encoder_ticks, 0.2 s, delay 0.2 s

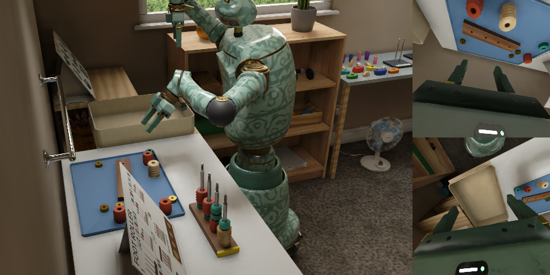R joints 143 31 -82 110 -93 129 -140, 351 -102 411, 1 -1 -100, -1 100 -1, 110. L joints 102 62 -89 138 83 -109 124, 505 259 197, 65 14 -74, -22 98 0, 59. Torso joints 233. Base. Camera 522 1743 933, -14 -87 -47, -99 16 1
3679,2396,1110,3296,988,3513,452,110,3206,2749,1039,3620,2995,805,3458,59,233,0,0,2048

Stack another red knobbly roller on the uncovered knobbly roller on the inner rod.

3678,2397,1110,3296,988,3512,452,110,3083,2638,969,3577,2830,799,3564,59,233,0,0,2048
